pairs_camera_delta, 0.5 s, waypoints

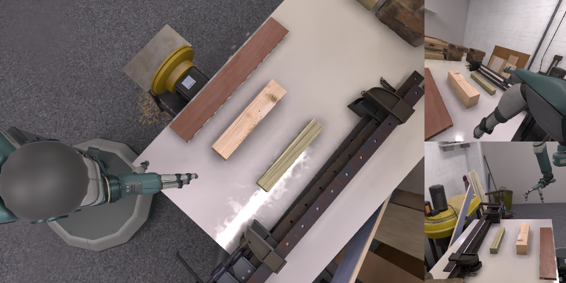R -123 71 880, 39 -26 88, 92 19 -35, 96, tips 15 -12 123, 27 144 97, 4 115 124. Camera 1914, 0 -15 -99

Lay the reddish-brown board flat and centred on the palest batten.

position x=+101 y=-170 z=+2 rotation rx=+13.5 ry=-7.0 rz=-5.3 thumb thumb_x=+0 thumb_y=+0 thumb_z=+0 index index_x=+0 index_y=+0 index_z=+0 middle middle_x=+0 middle_y=+0 middle_z=+0
